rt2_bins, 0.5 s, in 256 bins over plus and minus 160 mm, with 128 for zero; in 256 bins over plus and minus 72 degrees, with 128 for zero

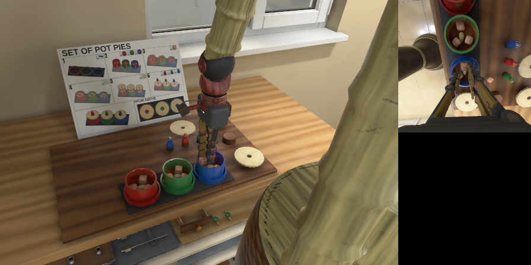R 482 59 92, 0 -1 -100, 100 5 0, 19. Base. Camera -113 337 651, 74 -31 -59, -34 -94 6

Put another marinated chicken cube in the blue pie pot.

0 128 128 108 128 128 128 222 128 128 128
